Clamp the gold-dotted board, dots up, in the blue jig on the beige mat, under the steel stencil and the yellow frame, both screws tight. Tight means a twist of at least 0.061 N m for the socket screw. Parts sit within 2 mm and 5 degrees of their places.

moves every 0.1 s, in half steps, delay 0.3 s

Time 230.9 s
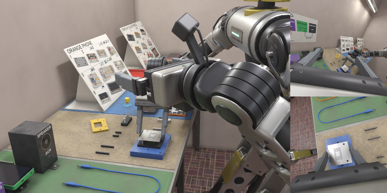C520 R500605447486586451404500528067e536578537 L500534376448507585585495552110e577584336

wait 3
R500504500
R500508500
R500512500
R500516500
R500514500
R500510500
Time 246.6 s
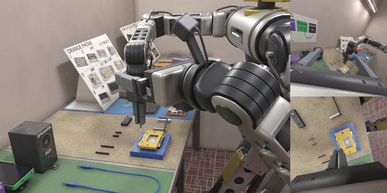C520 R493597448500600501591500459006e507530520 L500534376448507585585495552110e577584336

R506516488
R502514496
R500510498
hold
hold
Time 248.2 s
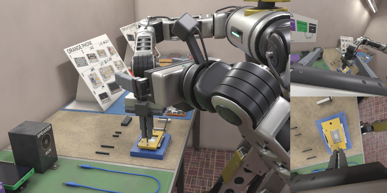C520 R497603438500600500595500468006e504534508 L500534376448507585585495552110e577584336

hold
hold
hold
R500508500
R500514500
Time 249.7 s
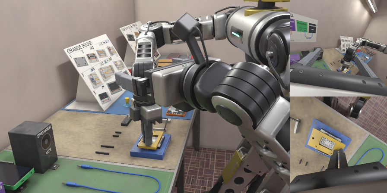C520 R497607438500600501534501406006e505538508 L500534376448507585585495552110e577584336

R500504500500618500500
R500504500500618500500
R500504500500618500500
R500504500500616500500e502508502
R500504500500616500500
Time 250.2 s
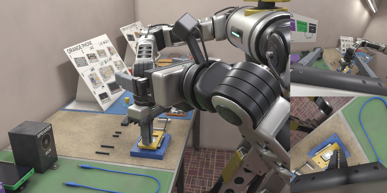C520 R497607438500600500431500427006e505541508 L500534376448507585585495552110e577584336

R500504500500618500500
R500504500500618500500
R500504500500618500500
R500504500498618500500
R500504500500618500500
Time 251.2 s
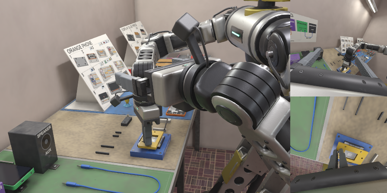C520 R497608438500600500482500598006e507549509 L500534376448507585585495552110e577584336

R500504500500618500500
R500504500500618500500
R500504500500610500510
R500504500500568498508
R500502500500524500500
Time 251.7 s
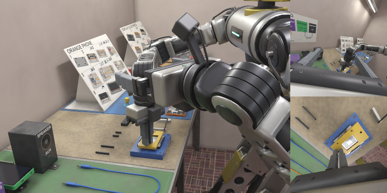C520 R497608438500600500579500561006e508554509 L500534376448507585585495552110e577583336

hold
R500500500500492500500
R500500500500450500500
R500500500500408500500
R500500500500388500500
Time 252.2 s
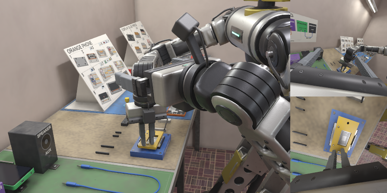C520 R497608438500600500597500524014e510558509 L500534376448507585585495552110e577583336

R500500500500384500500
R500500500500382500500
R500500500500382500500
R500500500500384498500
R500500502500384500500
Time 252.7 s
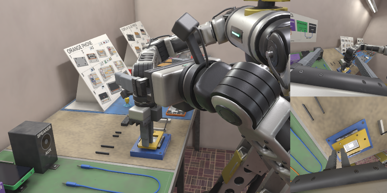C520 R497608438500600500551500586014e508553509 L500534376448507585585495552110e577583336

R500500500498382500500
R500500500500382500500
R498500500500384500500
R498500500500384500500
R500500500500382500500
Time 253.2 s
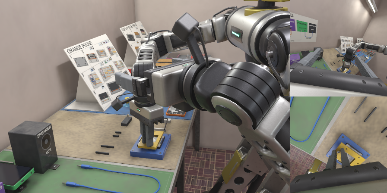C520 R497608438500600500445500584014e507548509 L500534376448507585585495552110e577583336

R502500500500382500500
R502500500500384500500
R500500500500384500500
R500500500500382500500
R500500498500382498500
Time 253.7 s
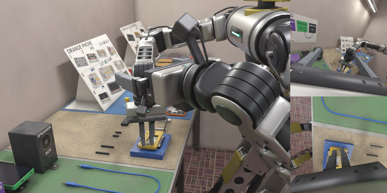C520 R497608438500600500401500488014e506543509 L500534376448507585585495552110e577583336

R500500500500384500500
R500500500500384500500
R500500500500382500500
R498500500500382500500
R500502500500384500500
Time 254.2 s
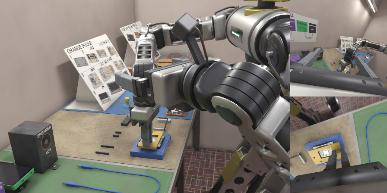C520 R497608438500600500476500403014e505540508 L500534376448507585585495552110e577583336

R500502500500384500500
R500500500500382500500
R500500500500390500500
R500500500500432500500
hold
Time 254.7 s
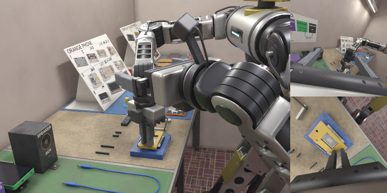C520 R497608438500600500569500427014e505538508 L500534376448507585585495552110e577583336

hold
R500500500500500500500
hold
R500500500500500500486
hold
hold
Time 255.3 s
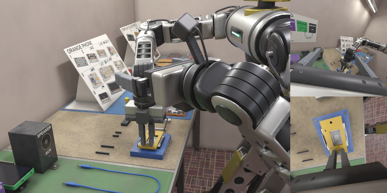C520 R497608438500600500596500472014e504537508 L500534376448507585585495552110e577583336

hold
R500500500500508500500
R500500500500550500500
R500500500500594500500
R500500500500612500500
R500500500500616500500
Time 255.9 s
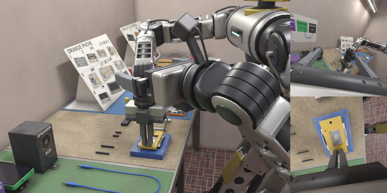C520 R497608438500600500595500470007e504537508 L500534376448507585585495552110e577583336

R500500500500618500500
R500500500500618500500
R500500500500616500500
R500500500500616500500
R500500500500618500500
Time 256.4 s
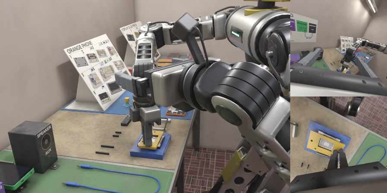C520 R497608438500600500525500403007e505539508 L500534376448507585585495552110e577583336

R500500500500618500500
R500500500500618500500
R500500500500616500500e500504500
R500500500500616500500
R500500500500618500500
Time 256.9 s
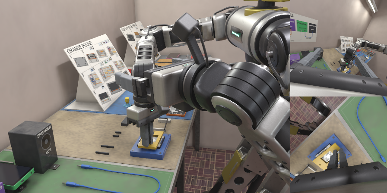C520 R497608438500600500425500434007e505542509 L500534376448507585585495552110e577583336

R500500500500618500500
R500500500500616500500
R500498500500616500500
R498498500500618500500
R498498500500618500500
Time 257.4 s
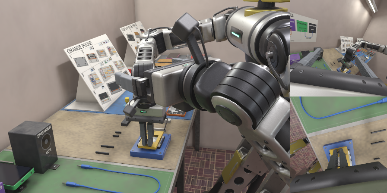C520 R497608438500600500408500538007e506545509 L500534376448507585585495552110e577584335

R498498500500618500500
R498498500500618500500
R498498500500616500500
R498498500500616500500
R498498500500618500500
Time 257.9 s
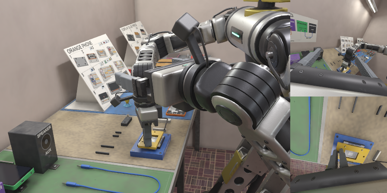C520 R497609438500600500482500598007e507550509 L500534376448507585585495552110e577584335

R498498500502618500500
R498498500502610500510
R498498500500568502507
hold
R502502500500502500500
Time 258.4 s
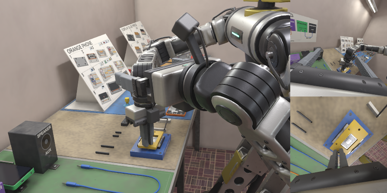C520 R497609438501600500586499551007e509555509 L500534376448507585585495552110e577584335

R502502500500492498500
R502502500500450500500
R500500500500406500500
R500498500500388500500
R500500500500384500500
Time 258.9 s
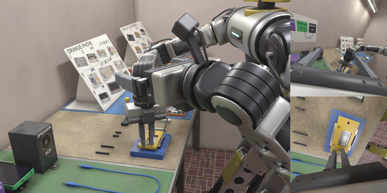C520 R497608438500600500597500525014e509557509 L500534376448507585585495552110e577584335

R500500500500382500500
R500500500500382500500
R500498500500384500500
R500500500500384500500
R500500500498382500500
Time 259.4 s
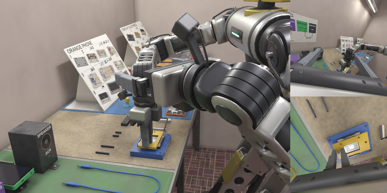C520 R497608438500600500531500595014e507551509 L500534376448507585585495552110e577584335

R502500500498382500500
R500500500500384500500
R500500500500384500500
R500500500500384500500
R500500502500382500500
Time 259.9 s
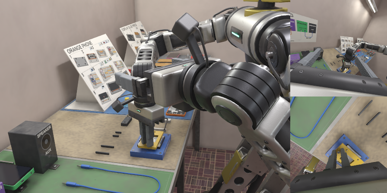C520 R497608438500600500429500570014e506547509 L500534376448507585585495552110e577584335

R500500500498382500500
R500500498498384500500
R500500500500384500500
R500500500500382500500
R500500500500382500500
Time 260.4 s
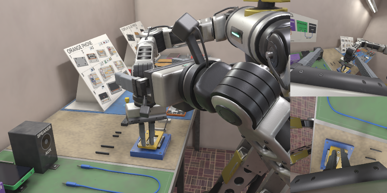C520 R497608438500600500405500468014e505543509 L500534376448507585585495552110e577584335

R500500500500384500500
R500500500500384500500
R500498500500382500500
R500498500500382500500
R500500500500384500500
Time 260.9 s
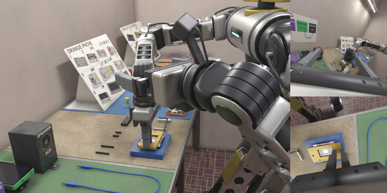C520 R497608438500600500487500401014e505540508 L500534376448507585585495552110e577584335

R500502500500384500500
R500500500500392500500
R500500500500432500500
R500500500500476500500
R500500500500496500500
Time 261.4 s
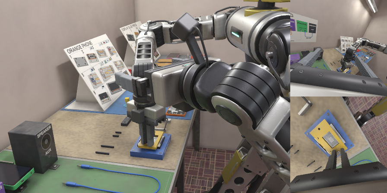C520 R497608438500600500576500435014e504537508 L500534376448507585585495552110e577584335

hold
R500500500500500500486
hold
hold
hold
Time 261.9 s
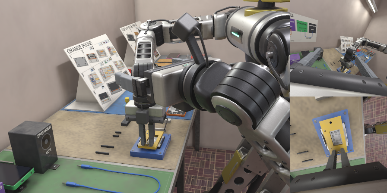C520 R497608438500600500596500471014e504537508 L500534376448507585585495552110e577584335

R500500500500508500500
R500500500500550500500
R500500500500594500500
R500500500500614500500
R500500500500616500500
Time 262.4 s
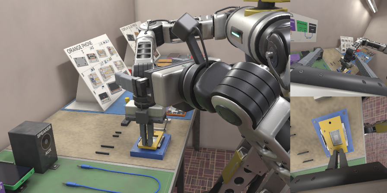C520 R497608438500600500595500469007e504537508 L500534376448507585585495552110e577584335

R500500500500616500500
R500500500500616500500
R500500500500618500500
R500500500500618500500
R500500500500616500500e500502498
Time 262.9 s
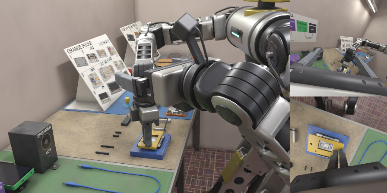C520 R497608438500600500514500401007e505539508 L500534376448507585585495552110e577584335

R500500500500616500500
R500500500500618500500
R500500500500618500500
R500500500500616500500
R500500500500616500500
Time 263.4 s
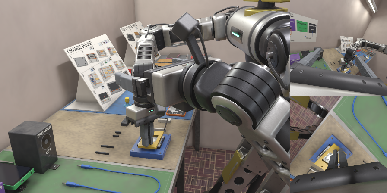C520 R497608438500600500418500443007e505541508 L500534376448507585585495552110e577584335

R500498500500618500500
R500498500500618500500
R500498500500618500500
R500498500500616500500
R500498500500616500500
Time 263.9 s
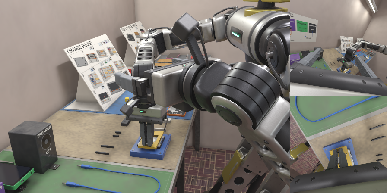C520 R497609438500600500413500549007e506545509 L500534376448507585585495552110e577584335

R500498500500618500500
R500498500500618500500
R500498500500616500500
R500498500500616500500
R500498500500618500500
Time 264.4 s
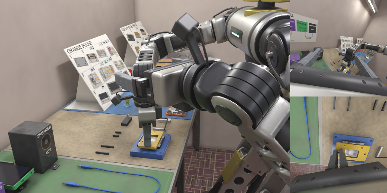C520 R497609438500600500505500600007e507549509 L500534376448507585585495552110e577584335

R500498500500618500500
R500498500500608500510
R500498500500568500507
R500500500
hold
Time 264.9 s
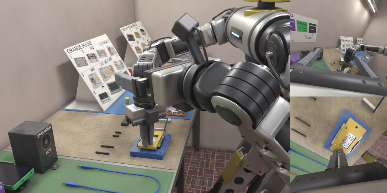C520 R497609438500600500591500541008e509555509 L500534376448507585585495552110e577584335

R500502500500492500500
R502500500500450500500
R500500500500406500500
R500500500500388500500
R500500502500384500500
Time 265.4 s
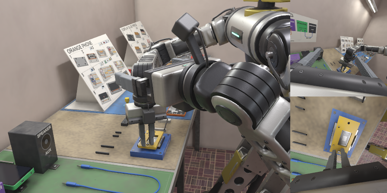C520 R497608438500600500596500529014e509556509 L500534376448507585585495552110e577584335

R500498500500382500500
R500500500500382500500
R500500500500384500500
R500500500500384500500
R500500500500382500500
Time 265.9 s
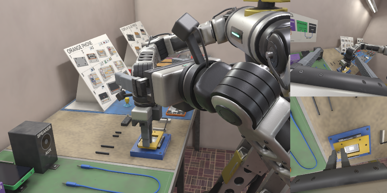C520 R497608438500600500520500598014e507551509 L500534376448507585585495552110e577584335

R500500500500382500500
R500500500500384500500
R500500500498384500500
R500500500498382500500
R500500500500382500500
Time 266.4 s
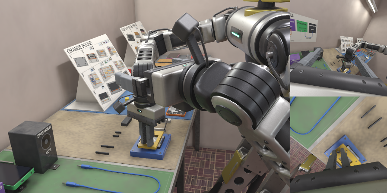C520 R497608438500600501422499562014e506546509 L500534376448507585585495552110e577584335

R500500498500384500500
R500500500500384500500
R500500500500382500500
R500498500500382500500
R500500500500384500500
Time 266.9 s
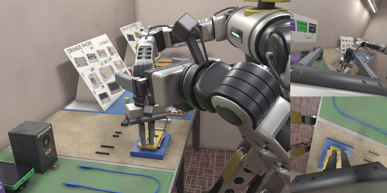C520 R497608438500600500405500468014e505543509 L500534376448507585585495552110e577584335

R500500500500384500500
R500500500500384500500
R500500500500382500500
R500500500500382500500
R500500500500384500500
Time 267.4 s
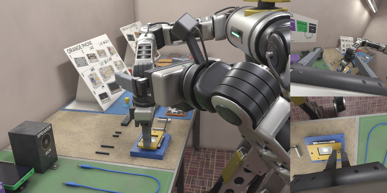C520 R497608438500600500497500400014e505540508 L500534376448507585585495552110e577584335

R500500500500384500500
R500500500500390500500
R500500500500432500500
R500500500500476500500
hold
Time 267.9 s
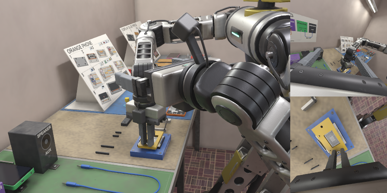C520 R497608438500600500588500452014e504537508 L500534376448507585585495552110e577584335

hold
R500500500500502500486
hold
hold
hold
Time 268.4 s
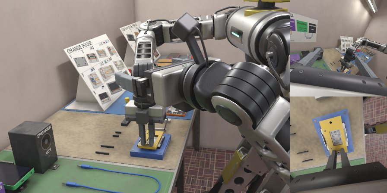C520 R497608438500600500596500471014e504537508 L500534376448507585585495552110e577584335

R500500500500508500500
R500500500500548500500
R500500500500592500500
R500500500500614500500
R500500500500618500500
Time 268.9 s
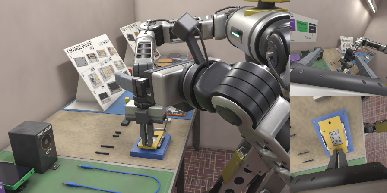C520 R497608438500600500593500464007e504537508 L500534376448507585585495552110e577584335

R500500500500616500500
R500500500500616500500
R500500500500618500500
R500500500500618500500e500500500
R500500500500616500500
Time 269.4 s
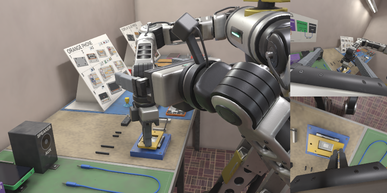C520 R497608438500600500525500403007e505539508 L500534376448507585585495552110e577584335

R500500500500616500500
R500500500500618500500
R500498500500618500500
R500498500500616500500
R500498500500616500500
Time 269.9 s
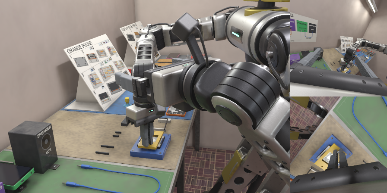C520 R497608438500600500417500444007e505541508 L500534376448507585585495552110e577584336

R500498500500618500500
R500498500500618500500
R500498500500618500500
R500498500500616500500
R498498500500616500500
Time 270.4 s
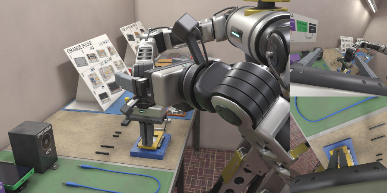C520 R497609438500600500413500549007e506544509 L500534376448507585585495552110e577584336

R498498500500618500500
R498498500500618500500
R498498500500616500500
R498498500500616500500
R498498500500618500500
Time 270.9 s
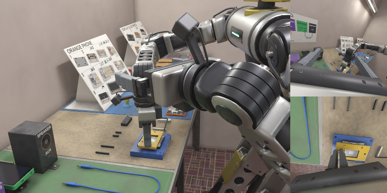C520 R497609438500600500505500600007e507549509 L500534376448507585585495552110e577584336

R498498500500618500500
R498498500502610500510
R498498500502568500508
R500498500500524502500
hold
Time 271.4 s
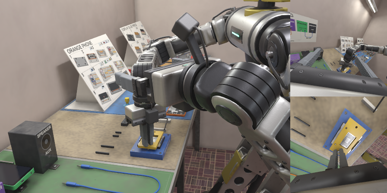C520 R497609438501600500591500541007e508554509 L500534376448507585585495552110e577584336

hold
hold
R500482504500472498500
R498466508500442500500
R492464520500418500500
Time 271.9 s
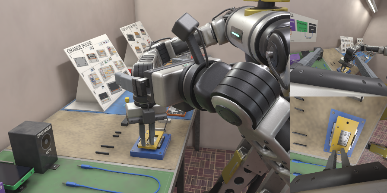C520 R497608438500600500598500522015e509556509 L500534376448507585585495552110e577584336

R490470536500400500500
R488478544500392500500
R486486548500390500503
R486492548500390500500
R486494550500392500500
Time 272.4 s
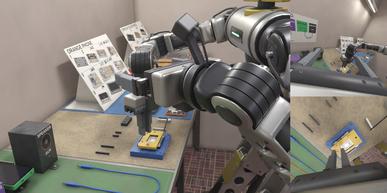C520 R495601444500600500562500579015e508549513 L500534376448507585585495552110e577584336

R484496550500392500500
R486498550500390500500
R486498550500390500500
R484498550500390502500
R484500550500390500500
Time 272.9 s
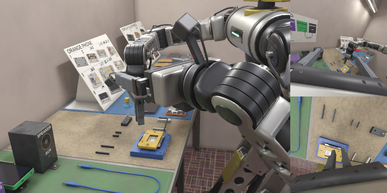C520 R491599457500600500464500593018e510544526 L500534376448507585585495552110e577584336

R486500550500390500503
R486500550500390500500
R486500550500390500500
R484500550500390502500
R484502552500390502500
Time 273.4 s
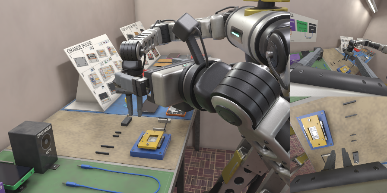C520 R487598471500600500401500516021e515540537 L500534376448507585585495552110e577584336

R486502552502390500500
R486504550502390500500e518486524
R486506548500390500500
R486508550500392500500
R486512548500394500500
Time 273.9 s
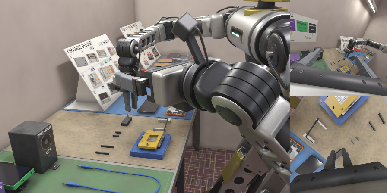C520 R484599484500600500428500430021e521538545 L500534376448507585585495552110e577584336

R486516542500400500500
R490520532502418500500
R494522522502440502500
R498520510500466502500
R498518504500484500500
